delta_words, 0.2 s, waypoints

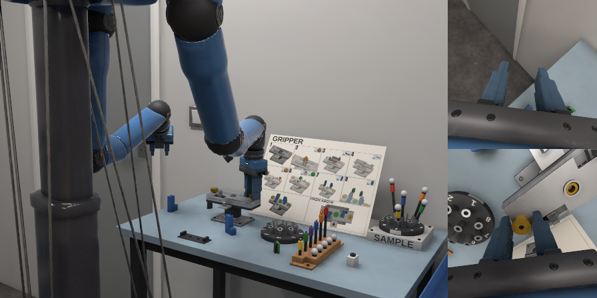R 100 447 1608, 1 100 1, -50 -1 87, 31. L -224 341 1794, -8 71 70, 99 0 11, 39. Base. Camera 549, 0 18 98, 100 -1 0

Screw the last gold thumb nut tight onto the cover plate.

R right 1 tipnear 1 ccw 55 tipright 1 L right 0 B501499500
